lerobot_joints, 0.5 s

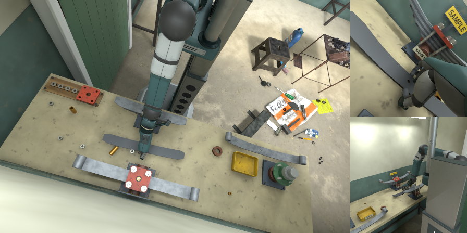R joints -89 75 92 -24 -5, 55 565 -5, 5 0 -100, -5 100 0, 25, tips 16 19 106, 17 74 106, 6 44 71. Torso joints 824. Base. Camera 37 743 866, -9 -41 -91, -95 -24 21
{"j1.pos": -89.3, "j2.pos": 74.8, "j3.pos": 92.2, "j4.pos": -23.9, "j5.pos": -4.6, "grip.pos": 26, "thumb_x.pos": 15.7, "thumb_y.pos": 19.2, "thumb_z.pos": 106.3, "index_x.pos": 16.5, "index_y.pos": 74.2, "index_z.pos": 106.4, "middle_x.pos": 6.5, "middle_y.pos": 43.6, "middle_z.pos": 71.3, "t1.pos": 824.4, "forward.pos": 0.0, "left.pos": 0.0, "turn_left.pos": 0.0}

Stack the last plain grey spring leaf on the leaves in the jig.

{"j1.pos": -89.3, "j2.pos": 73.3, "j3.pos": 93.7, "j4.pos": -23.7, "j5.pos": -4.6, "grip.pos": 10, "thumb_x.pos": 17.8, "thumb_y.pos": 40.2, "thumb_z.pos": 99.3, "index_x.pos": 19.6, "index_y.pos": 54.3, "index_z.pos": 98.5, "middle_x.pos": 6.5, "middle_y.pos": 43.7, "middle_z.pos": 65.3, "t1.pos": 824.1, "forward.pos": 0.1, "left.pos": 0.0, "turn_left.pos": 0.0}
